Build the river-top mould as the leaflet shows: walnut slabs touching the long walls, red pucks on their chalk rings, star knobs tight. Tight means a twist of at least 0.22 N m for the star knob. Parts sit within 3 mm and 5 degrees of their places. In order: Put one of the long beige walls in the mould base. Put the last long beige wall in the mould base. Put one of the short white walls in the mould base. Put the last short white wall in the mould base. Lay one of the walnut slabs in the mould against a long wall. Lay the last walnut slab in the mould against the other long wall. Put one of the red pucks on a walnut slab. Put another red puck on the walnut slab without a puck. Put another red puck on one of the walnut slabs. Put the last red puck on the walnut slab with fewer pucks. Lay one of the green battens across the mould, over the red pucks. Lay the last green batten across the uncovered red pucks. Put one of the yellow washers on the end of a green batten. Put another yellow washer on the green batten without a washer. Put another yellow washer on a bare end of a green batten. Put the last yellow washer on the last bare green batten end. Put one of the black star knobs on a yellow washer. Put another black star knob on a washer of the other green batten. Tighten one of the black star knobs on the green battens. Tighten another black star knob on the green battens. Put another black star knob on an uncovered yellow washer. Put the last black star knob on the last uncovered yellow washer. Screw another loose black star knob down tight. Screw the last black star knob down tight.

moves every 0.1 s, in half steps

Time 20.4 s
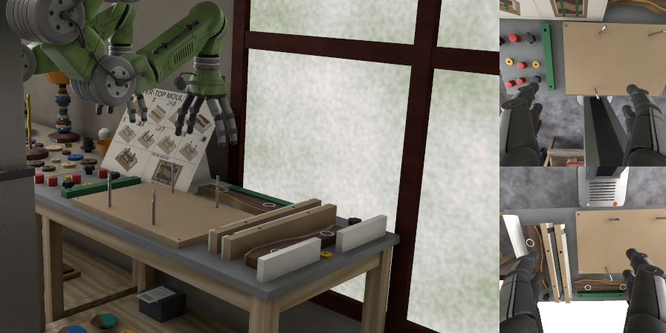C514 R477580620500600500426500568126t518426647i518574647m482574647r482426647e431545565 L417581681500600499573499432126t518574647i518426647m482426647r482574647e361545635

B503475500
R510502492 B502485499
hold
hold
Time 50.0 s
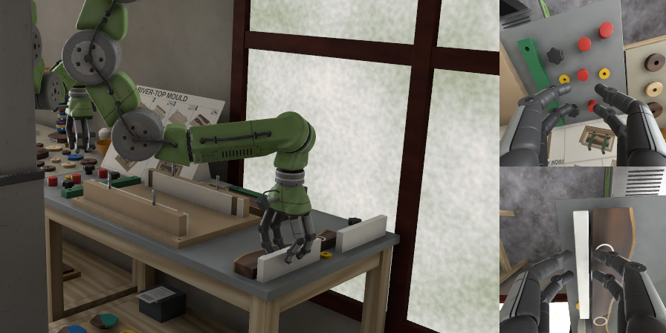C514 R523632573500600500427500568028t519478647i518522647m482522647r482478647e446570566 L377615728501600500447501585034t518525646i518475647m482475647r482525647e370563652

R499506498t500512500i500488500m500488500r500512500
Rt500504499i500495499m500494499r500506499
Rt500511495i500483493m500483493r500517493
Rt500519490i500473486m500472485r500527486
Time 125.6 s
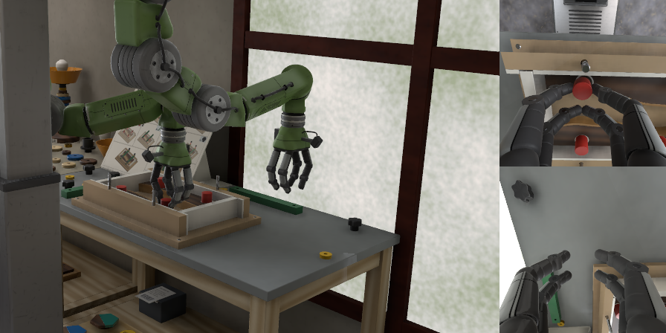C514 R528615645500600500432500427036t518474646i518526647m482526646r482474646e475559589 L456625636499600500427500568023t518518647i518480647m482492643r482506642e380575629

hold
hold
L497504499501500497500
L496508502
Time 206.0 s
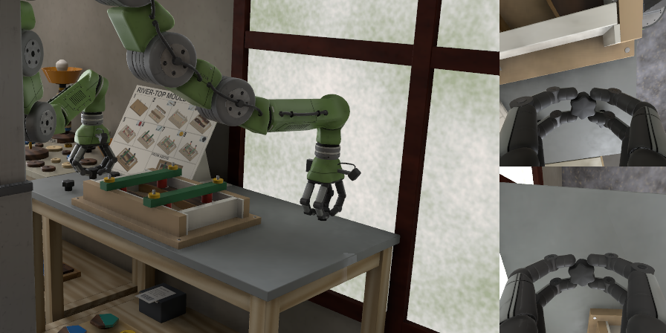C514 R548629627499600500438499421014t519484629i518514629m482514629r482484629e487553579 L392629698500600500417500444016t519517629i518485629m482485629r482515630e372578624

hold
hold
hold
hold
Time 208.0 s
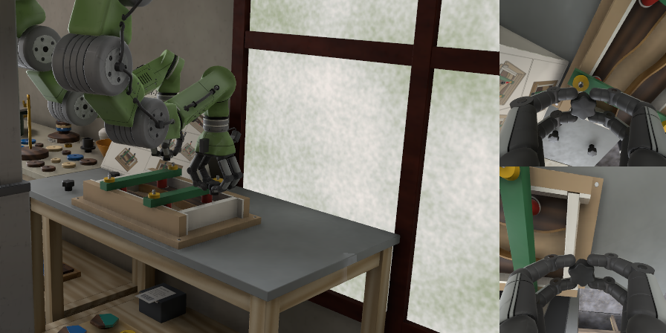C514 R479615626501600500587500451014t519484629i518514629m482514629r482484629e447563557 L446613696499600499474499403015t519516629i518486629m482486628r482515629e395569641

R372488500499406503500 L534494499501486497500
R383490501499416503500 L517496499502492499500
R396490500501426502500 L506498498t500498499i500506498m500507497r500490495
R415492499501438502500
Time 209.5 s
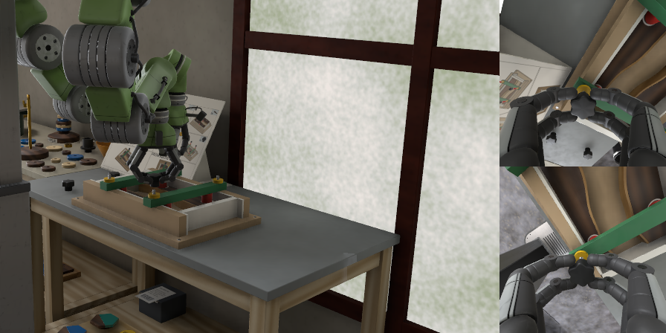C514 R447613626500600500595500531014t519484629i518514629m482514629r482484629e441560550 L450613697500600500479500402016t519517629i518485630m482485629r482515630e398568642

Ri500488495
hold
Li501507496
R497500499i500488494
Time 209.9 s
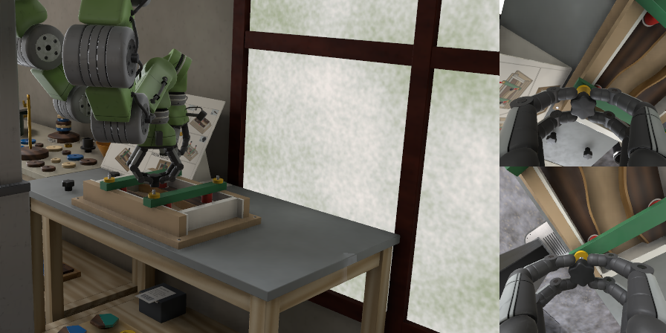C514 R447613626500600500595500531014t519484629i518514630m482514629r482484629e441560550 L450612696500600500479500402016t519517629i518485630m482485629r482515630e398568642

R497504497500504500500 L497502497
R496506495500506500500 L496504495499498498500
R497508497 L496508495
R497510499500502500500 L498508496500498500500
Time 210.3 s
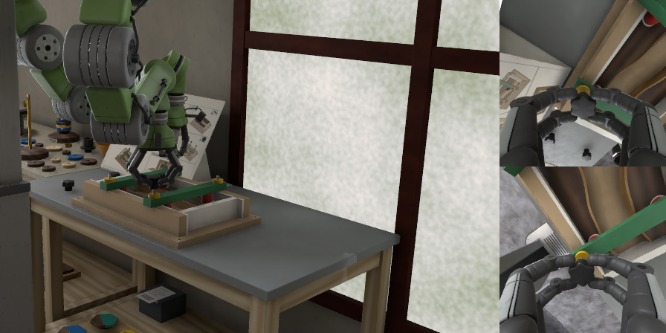C514 R446614626500600500596500528014t519484629i518514630m482514629r482484629e441560549 L449613696500600500480500402016t519517629i518485630m482485629r482515630e397568642

R499512498 L499510498
R499512498 L499508498
R499508498 L499506498
Ri500488493
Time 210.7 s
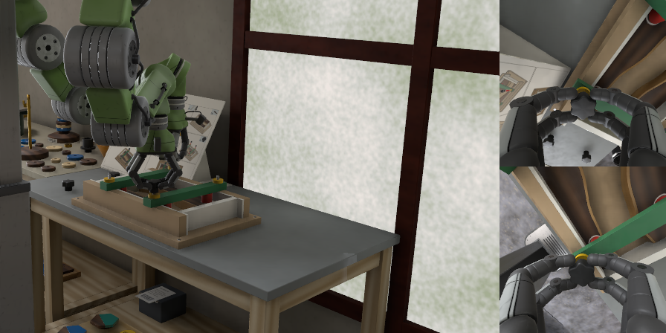C514 R446616626500600500596500528014t519484629i518514630m482514629r482484629e441561550 L449615696500600500480500402016t519517629i518485630m482485629r482515630e397569641

hold
hold
R498500496500510500500 L497498499502510499500
R498500496500526500500 L497498499502526499500
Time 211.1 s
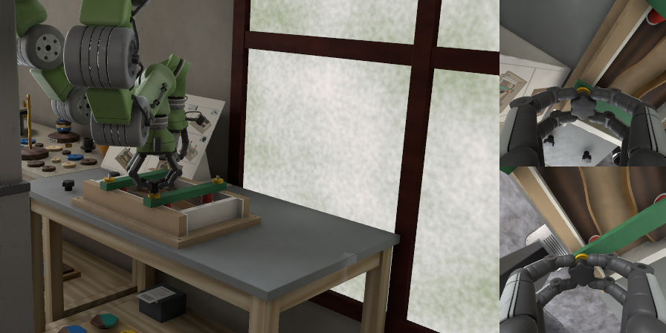C514 R446616626500600500597500526014t519484629i518514630m482514629r482484629e441561549 L449616696500600500478500402016t519517629i518485630m482485629r482515630e397569641

R498500496500564500500 L499498498500564500500
R498500496500600500500 L499498498500600500500r501490495
R499500498500620500500 L499498498500620500500t500496498i501509496m501509496r501489495
R499500498500624500500 L499496498500626500500t500495497i501511494m501511494r501487493
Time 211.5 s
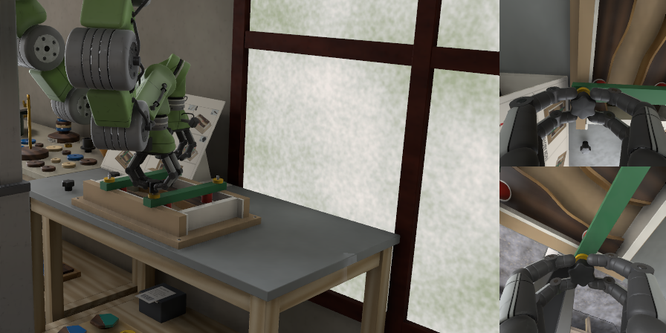C514 R446616626499600500594501466014t519484629i518514629m482514629r482484629e441564549 L449616696500600500426500433016t519516629i518485630m482485629r482515630e397568641

R497500499500624500500 L499496498500626500500t500494497i501512494m501512493r501486492
R497500499500624500500 L497496499500626500500m501512493r501486492
R499500498500626500500 L497496499500626500500r501486492
R499500498500626500500 L497496499502626499500r501486492
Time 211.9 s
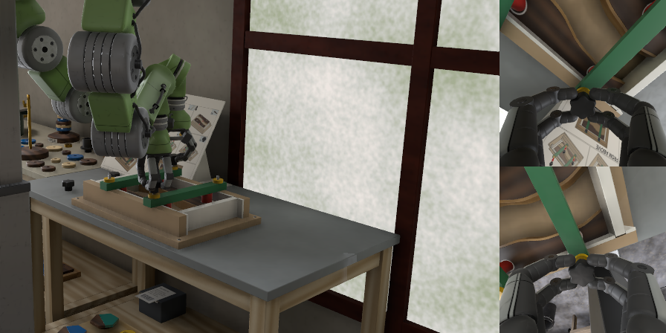C514 R446616626500600500533500406014t519484629i518514629m482514629r482484629e441567550 L450616696500600499401500515015t519515629i518485630m482486629r482515630e397568641

R500500500500624500500 L497496499502626499500
R500500500500624500500 L497496499500626500500m501512493
R500500500500626500500 L497496499500626500500i501512493m501512493
R500500500500626500500 L497498499500624500500i501512493m501512493
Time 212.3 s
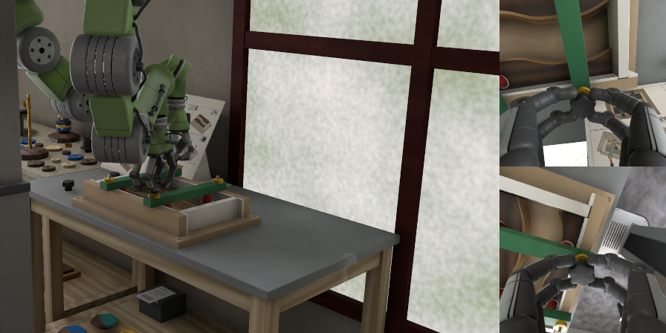C514 R446616626500600500449500414014t519484629i518514629m482514629r482484629e441570550 L450616696500600499450500586015t519515629i518485630m482485629r482515630e397567641

R502500499500626500500 L497498499502626499500i501512493m501512493
R502500499500624500500 L497496499502626499500i501512494m501512494r501486493
R501500497500624500500 L497496499500626500500i501512494m501512494r501486493
R501500497500624500500 L497496499500626500500m501512493r501486492
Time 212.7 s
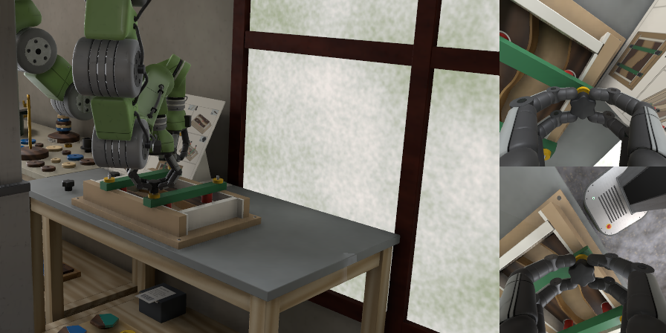C514 R446616626500600500401500485014t519484629i518514629m482514629r482484629e441573551 L450616696500600500535500594015t519515629i518485629m482486629r482515630e397565641

R501500497500626500500 L497498499500626500500m501512493r501486492
R501500497500626500500 L497498499502626499500
R501500497500626500500 L497496499502626499500
R501500497500626500500 L497496499500626500500
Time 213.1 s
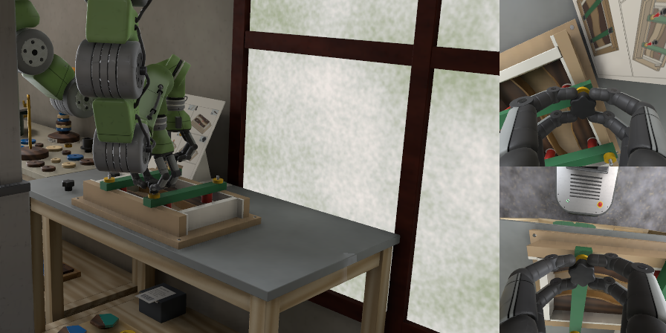C514 R446616626500600500426500567014t519484629i518514629m482514629r482484629e441575552 L449616696500600500595500532014t519516629i518485629m482486629r482515630e396564640

R501500497500624500500i501488494m501489494 L498496501500626500500
R500500496502626499500i501488494m501489494e502504504 L497496499500626500500e501498502
R500500496502626499500m501489494 L499496498500626500500
R500500496500620500500m501489494r501515492 L499496498500622500500
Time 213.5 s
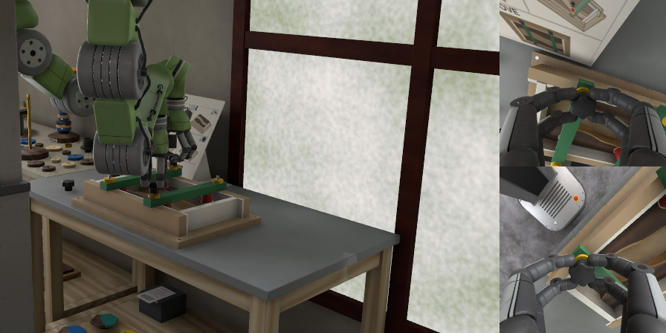C514 R446616627500600500505500600014t519484629i518514629m482514629r482484629e441576553 L449616696500600500585500447015t519516629i518485629m482486629r482515630e396563640

R500500496501590502500m501489494r501515492 L499496498500592500500
R500500496500558500500m501489494 L499496498500558500500
R498500496500528500500r501515492 L499496498500528500500
Ri501488493m501489494r501515492
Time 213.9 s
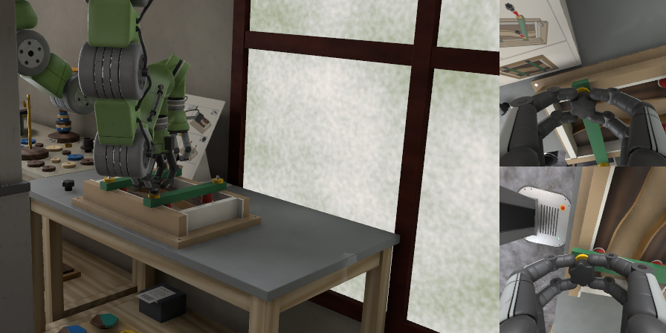C514 R446616626500600499550501587014t519484629i518514629m482514629r482484629e441577553 L449616696500600500551500414015t519516629i518485629m482486629r482515630e396562640

Rm501489494r501515492
Ri501488493m501489494r501515492
Rt500504498i501490495m501491496r500511494
R498500496500496500500t500501500i500496499m500497499r500504499
R498500496500494500500t500499500i500500501m500501500r500500501
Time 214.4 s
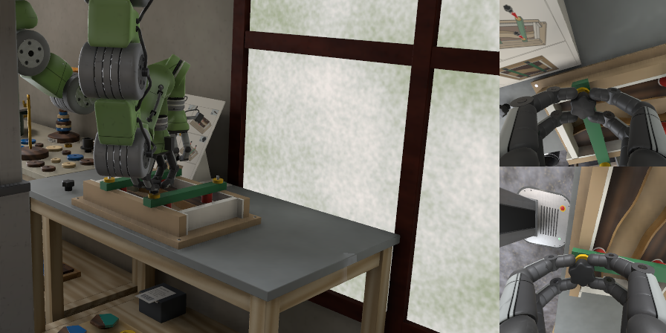C514 R446616626500600499550501587015t519483629i518514630m482515629r482484629e441577553 L449616696500600500550500414015t519516629i518485629m482486629r482515630e396562640

R498502496500492500500t500499500i500501500r500499500
R498502496500490500500t500498500i500501500m500501500r500499500
R498502496500484500500t500497500i500502500m500502500r500498500
R498502496500470500500t500495500i500503499m500504500r500496499
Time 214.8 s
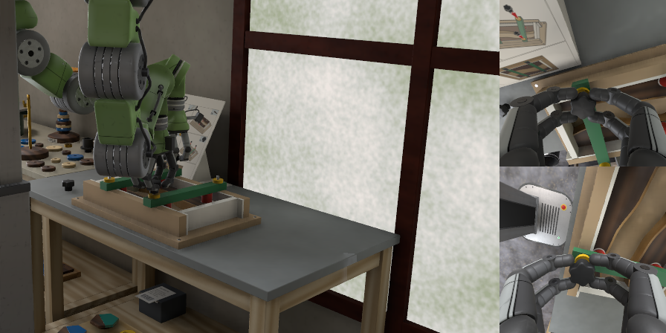C514 R446616626500600500544501590020t519481629i518517630m482516629r482482630e441577553 L449616696500600500550500414015t519516629i518485629m482486629r482515630e396562640

R498500496500436500500i500503500m500504500
R499500498500404500500t500499500i500503500m500504500
R499498498502386499500m500502500r500500501
R499498498502382499500r500501501
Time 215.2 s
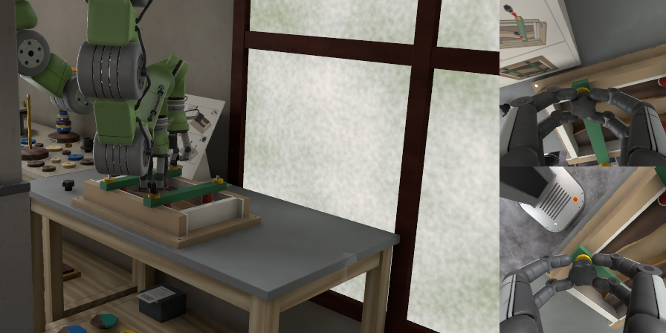C514 R446617626500600500486500599026t519478629i518520630m482521629r482479629e441576552 L449616696500600500550500414015t519516629i518485629m482486629r482515630e396562640

R499498498500382500500i500501500r500500501
R499500498499382498500t500500501m500501501
R499498498500382500500i500501501r500499501
R499498498500382500500 Li501512494m501511494r501486492
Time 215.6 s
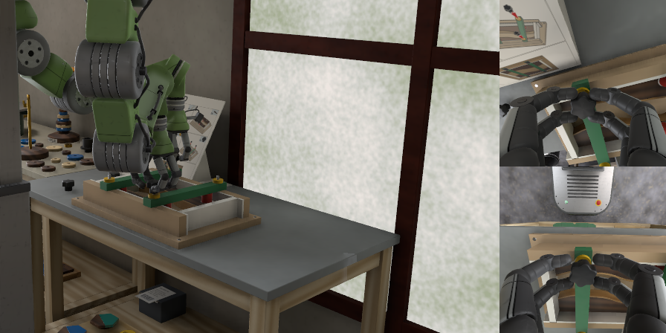C514 R446617626500600500417500556027t519478630i518521630m482521630r482479630e441574552 L449616696500600500550500414015t519516629i518485629m482486629r482515630e396562640

R499498498500382500500
R501500497500382500500
R501500497500382500500
R499498498502382499500
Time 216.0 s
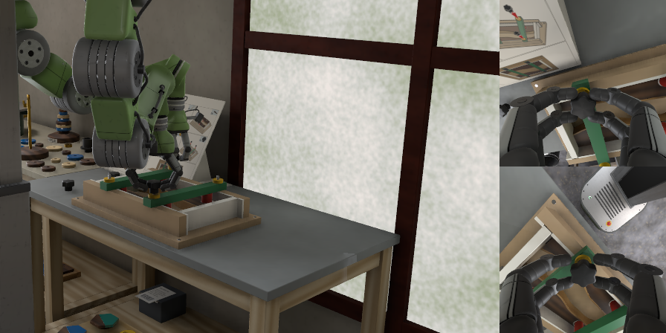C514 R446617626500600500403500476028t519478630i518522631m482522630r482478631e441572551 L449616696500600500550500414015t519516629i518485629m482486629r482515630e396562641

R498500496502382499500
R498500496500382500500
R499500498500382500500
R499498498500382500500
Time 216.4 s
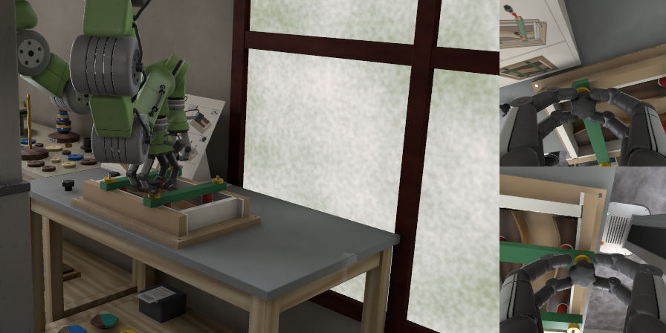C514 R446617626500600500453500412028t519478630i518522631m482522630r482478631e441569551 L449616696500600500550500414015t519516629i518485629m482486629r482515630e396562641

R499498498500382500500
R499498498500382500500
R499498498502382499500
R498498496502382499500
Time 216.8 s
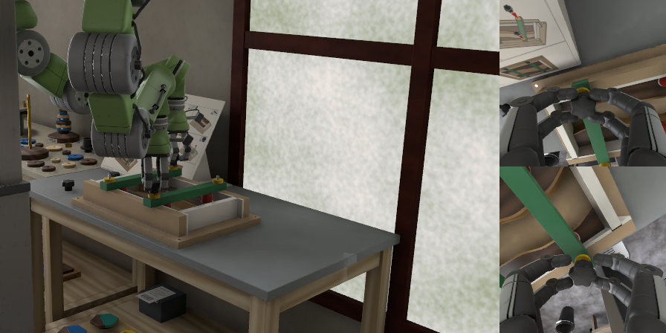C514 R446617626500600500533500406028t519478630i518522631m482522630r482478631e441567550 L449616696500600500550500414015t519516629i518485629m482486629r482515630e396562641

R499500498500382500500 Li501512494m501511494r501486492
R499500498500382500500 Li501512494m501511494r501486492
R499498498500384500500 Li501512494m501511494r501486492
R498498496500388500500 Li501512494m501511494r501486492
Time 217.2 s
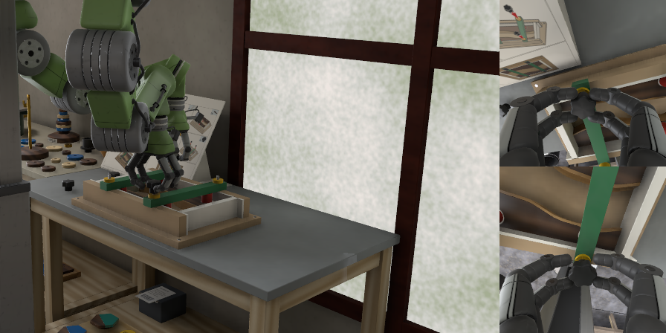C514 R446617626500600500592500461028t519478630i518522631m482522630r482478631e441564550 L449616696500600500550500414015t519516629i518485629m482486629r482515630e396562641

R499498498500416500500 Li501512494m501511494r501486492
R499500498500450500500t500503500i500497500m500498500r500503500 Li501512494m501511494r501486492
R499500498502480499500t500509500i500491500m500492500r500508500 Li501512494m501511494r501486492
R499498498502498499500t500502500i500497500m500497500r500503500 Li501512494m501511494r501486492
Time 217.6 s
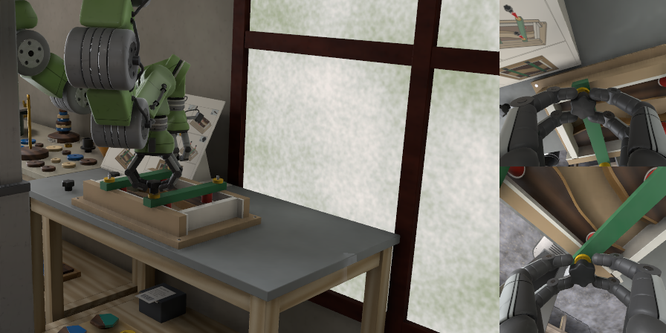C514 R446617626500600500600500503021t519482631i518519631m482519630r482481631e441562550 L449616696500600500550500414015t519516629i518485629m482486629r482515630e396562641

R499498498500506500500t500502498i500496497m500496498r500504497 Li501512494m501511494r501486492
R501500497500508500500t500505496i500491494m500491495r500509494 Li501512494m501511494r501486492
R499498498500514500500 Li501512494m501511494r501486492
R499496498500524500500m500493497 Li501512494m501511494r501486492
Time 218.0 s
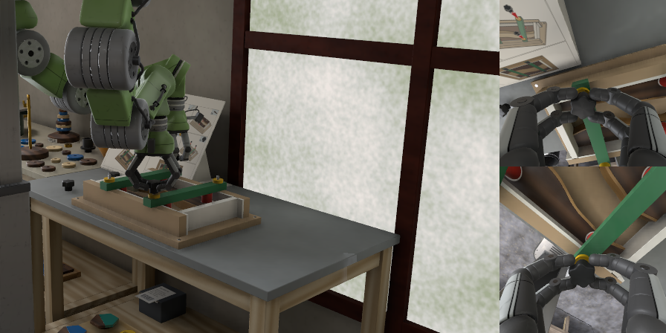C514 R446617626500600500600500497017t519483629i518516629m482516629r482484629e441562550 L449616696500600500550500414015t519516629i518485629m482486629r482515630e396562641

R499496498500560500500r500507497 Li501512494m501511494r501486492
R499496498502600499500 Lt499495498i501512494m501511494r501486492
R499496498502622499500m500493497r500508497 Li501512494m501511494r501486492
R499498498502626499500t500505497i500491495m500492495r500509495 Li501512494m501511494r501486492
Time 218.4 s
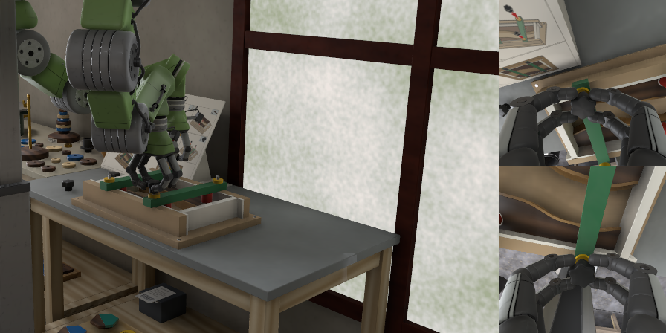C514 R446617626500600500581500441016t519484629i518516629m482516629r482484629e441565550 L449616696500600500550500414015t518516629i518485630m482486629r482515630e396562640

R499498498500626500500t500506497i500490495m500490495r500511495 Lt500495497i501512493m501511493r501486492
R499496498500626500500t500507496i500489494m500489494r500511494 Li501512493m501512493r501486492
R499496498500626500500m500490495 Li501512493m501512493r501486492
R499498498502624499500 Li501512493m501511493r501486492
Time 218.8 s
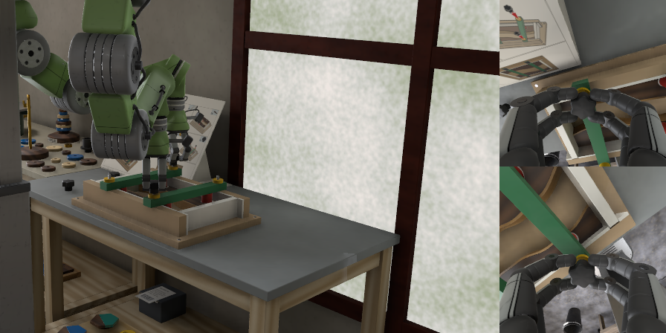C514 R446617626500600500505500400015t519485629i518515629m482515628r482484629e441568550 L449616696500600500550500414015t518516629i518486629m482486629r482515630e396562641

R499496498502624499500t499506497 Li501512494m501511494r501486492
R499496498500626500500 Li501512494m501511494r501486492
R499498498501626502500 Li501512494m501511494r501486492
R499496498500626500500 Li501512493m501511493r501486492
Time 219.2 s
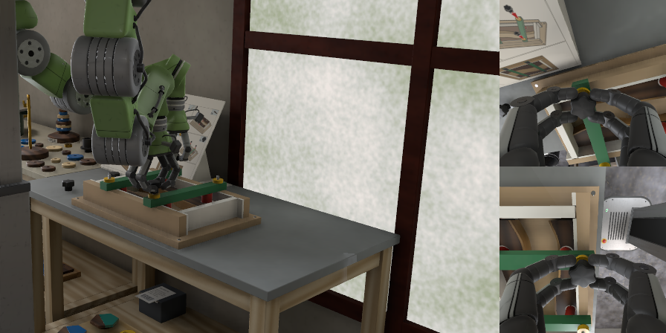C514 R446617626500600500426500433015t518485629i518515629m482515629r482485629e441571551 L449616696500600500550500414015t518516629i518486629m482486629r482515630e396562641

R499496498500626500500 Li501512493m501511493r501486492
R499498498500626500500 Li501512494m501511494r501486492
R499498498500626500500 Li501512494m501511494r501486492
R499496498500626500500 Li501512494m501511494r501486492
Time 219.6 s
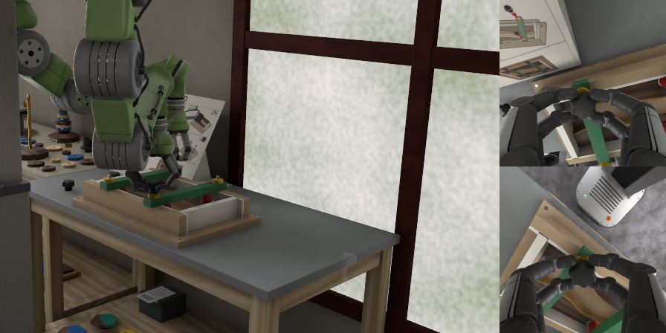C514 R446617626501600500401501515015t518485629i518515629m482515629r482485629e441573552 L449616696500600500550500414015t518516629i518486629m482486629r482515630e396562640

R501496497500626500500
R501498497502624499500
R499498498502626499500
R499498498500626500500
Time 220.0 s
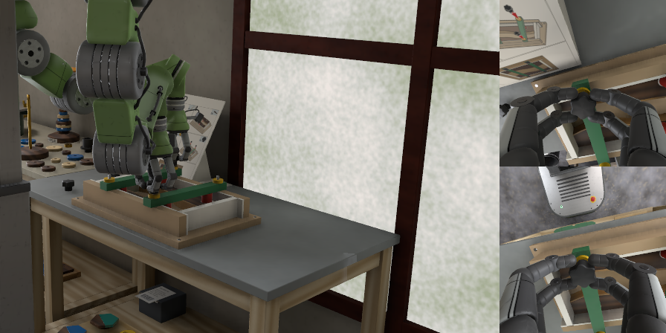C514 R446617626501600500449501586015t518485629i518515629m482515629r482485629e441576552 L449616696500600500550500414015t518516629i518486629m482486629r482515630e396562640

R501498497501626502500
R501498497500626500500
R499498498500624500500
R501498497502620499500
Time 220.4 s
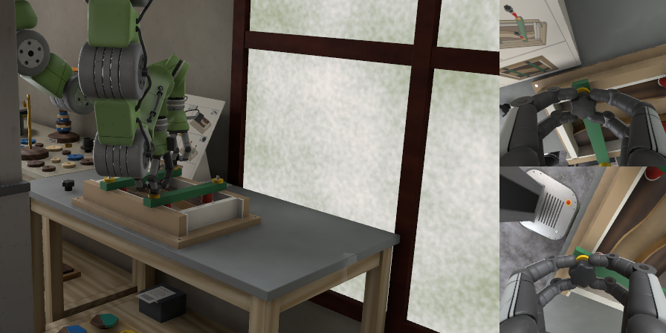C514 R446617626500600499535501594015t518484629i518515629m482515629r482485629e441577553 L449616696500600500550500414015t518516629i518486629m482486629r482515630e396562641

R501496497502592499500
R499498498500558500500
R499498498500526500500
R501496497500510500500t500505497i500492496m500492496r500508496
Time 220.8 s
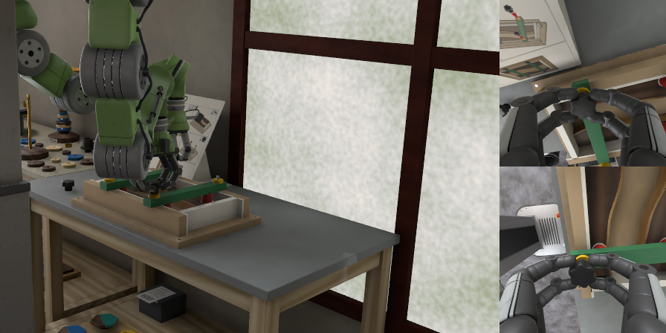C514 R446617626500600500574500568015t518484629i518515629m482515629r482485629e441578553 L449616696500600500550500414015t518516629i518486629m482486629r482515630e396562640

Rt500504498i500494497m500494497r500507497
hold
Rt500504498i500495497r500506497
R498498496500496500500t500501499i500498499m500498499r500502499
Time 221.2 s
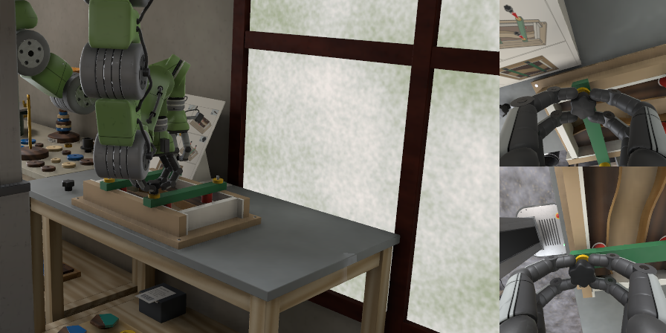C514 R446617626500600499574501567016t518484629i518515629m482516629r482484629e441578553 L449616696500600500550500414015t518516629i518486629m482486629r482515630e396562640

R499498498500492500500t500499500i500501500m500501500r500500499
R499498498500492500500t500499500r500499500
R500498496500492500500t500498500i500501500m500501500r500499500
R498498496500484500500t500498500i500502500m500502500r500498500
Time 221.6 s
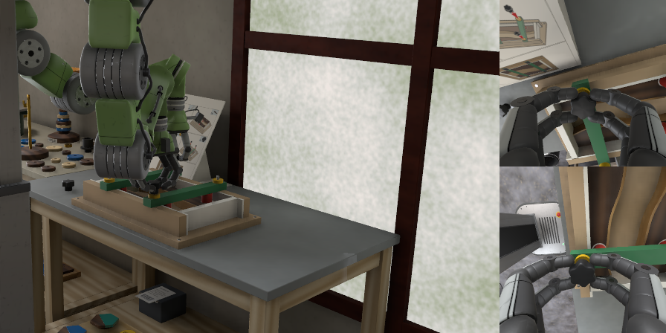C514 R446617626500600499570501571020t518482629i518517630m482518629r482482630e441578553 L449616696500600500550500414015t518516629i518486629m482486629r482515630e396562641

R499498498500470500500t500497500i500503500m500503500r500497500
R499500498500434500500t500497499i500503499m500503499r500497499
R499500498500400500500
R498500496500380500500t500499500i500502500m500501500r500499500
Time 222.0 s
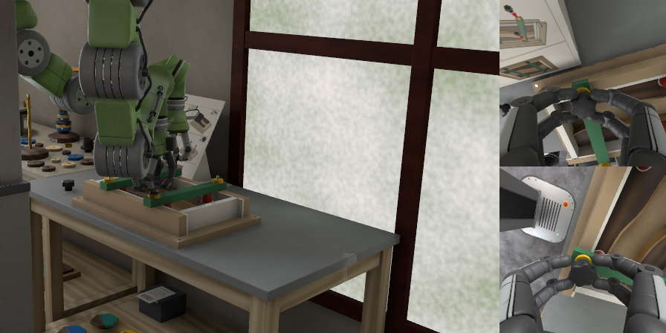C514 R446617626500600499525501597026t518478628i518520629m482521628r482479629e441577553 L449616696500600500550500414015t518516629i518486629m482486629r482515630e396562641

R498498496500376500500t500500501i500501501m500501501r500499501
R499498498500374500500t500500502m500501502
R499498498500374500500i500501501r500499501
R499500498500374500500
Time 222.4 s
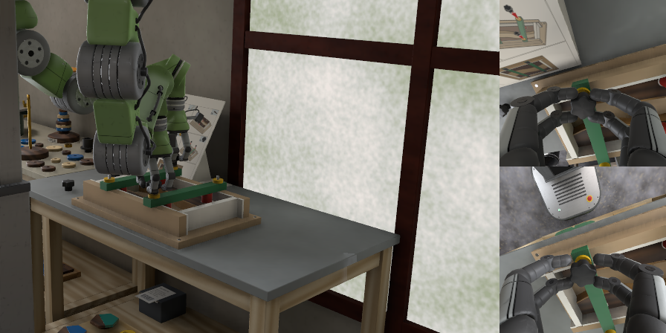C514 R446617626500600500441501581027t518478630i518522630m482522630r482478630e441576552 L449616696500600500550500414015t518516629i518486629m482486629r482515630e396562641

R499500498500374500500
R499498498500374500500
R501498497500376500500
R498498496500376500500
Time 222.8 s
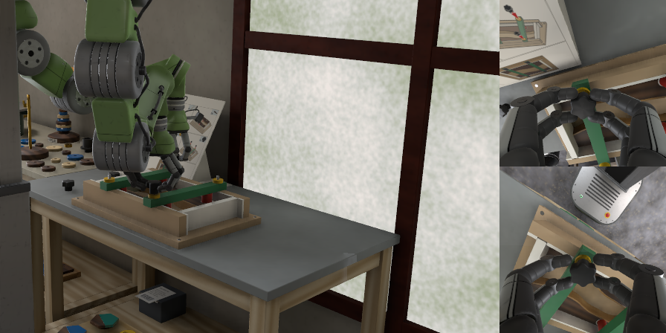C514 R446617626500600500400500505028t518478631i518522630m482522630r482478630e441574552 L449616696500600500550500414015t518516629i518486629m482486629r482515630e396562641

R498500496500376500500
R499498498500374500500
R499498498500374500500
R499498498502374499500
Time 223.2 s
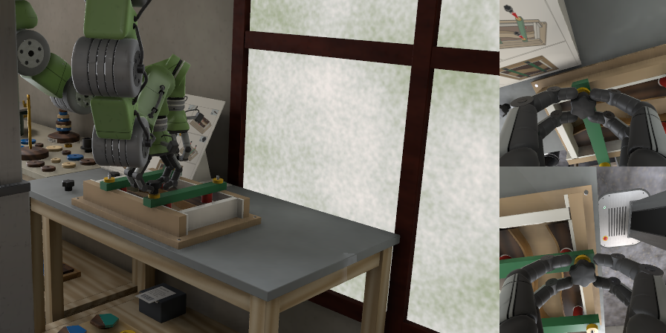C514 R446617626500600500433500426028t518478631i518522630m482522630r482478630e441571551 L449616696500600500550500414015t518516629i518486629m482486629r482515630e396562641

R499500498502376499500
R499500498500376500500
R499498498500374500500
R498498496500374500500
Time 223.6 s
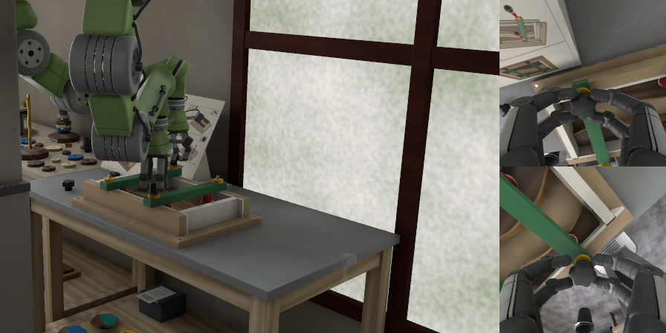C514 R446617626500600500515500401028t518478631i518522630m482522630r482478630e441569550 L449616696500600500550500414015t518516629i518486629m482486629r482515630e396562641

R498498496500374500500
R499498498502374499500
R499500498502376499500
R499500498500376500500
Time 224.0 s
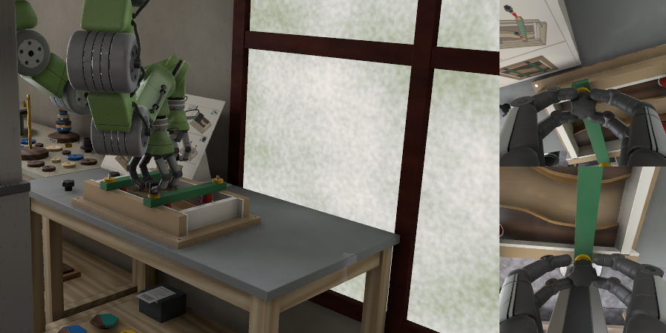C514 R446617626500600500586500449028t518478631i518522630m482522630r482478630e441566550 L449616696500600500550500414015t518516629i518486629m482486629r482515630e396562641

R501498497500382500500
R499498498500412500500
R499500498500446500500t500503500i500497500m500497500r500502500
R499498498t500509500i500492500m500492500r500508500
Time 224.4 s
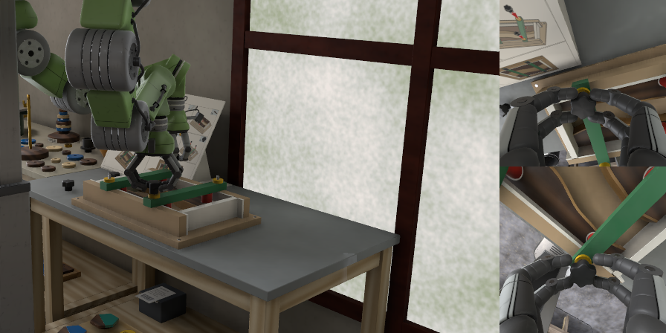C514 R446617626499600500600501502024t518480631i518520630m482520630r482479630e441563550 L449616696500600500550500414015t518516629i518486629m482486629r482515630e396562641

R499498498500498500500t500502500i500497500m500497500r500503500
R498498496502508499500t500501498i500497498m500497498r500504498
R501500497502510499500t500504496i500493495m500492495r500508495
R499500498500512500500t500506496i500492495
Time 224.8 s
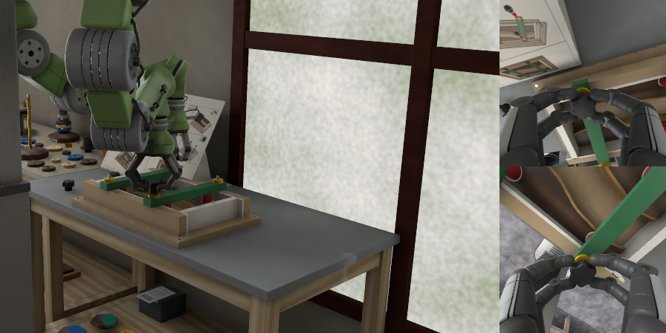C514 R446617626500600500600500497018t518483629i518516629m482516629r482483629e441564549 L449616696500600500550500414015t518516629i518486629m482486629r482515630e396562641

R499498498500524500500i500492496m500492496r500508496
R499496498500562500500t500504498i500494497m500494497r500506497
R499496498500600500500
R499498498500620500500t500505498i500493497m500493497r500507497
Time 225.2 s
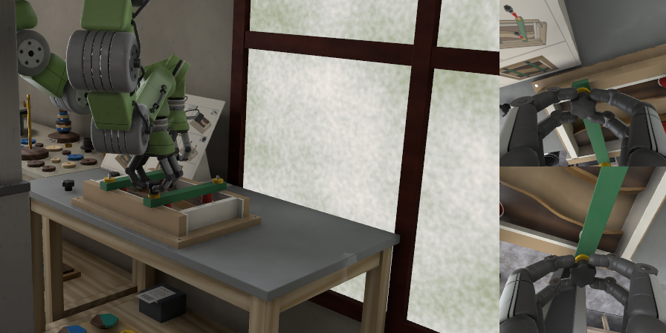C514 R446617626500600500586500450017t518483629i518516629m482516629r482484629e441565550 L449616696500600500550500414015t518516629i518486629m482486629r482515630e396562641

R499498498502624499500t500506497i500492496m500492496r500508496
R499498498502626499500t500507497i500490495m500490495r500510495
R499498498500626500500
R499496498500626500500m500490495r500510495
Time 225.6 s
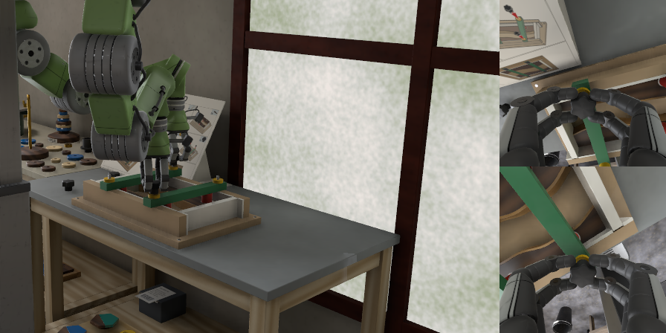C514 R446617626500600500516500401016t518484629i518516629m482516629r482484629e441568550 L449616696500600500550500414015t518516629i518486629m482486629r482515630e396562641

R499496498500626500500i500490495
R499498498500626500500
R501498497500626500500
R499498498500626500500
